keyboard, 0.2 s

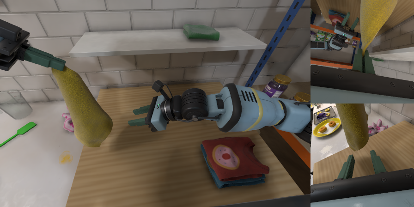R -71 365 302, -86 48 19, 21 0 98, 40. L -244 171 315, 77 59 23, -28 -1 96, 3. Base. Head -6 45. Camera 1392, 0 70 71, 100 0 0

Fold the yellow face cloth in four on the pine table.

L> x3
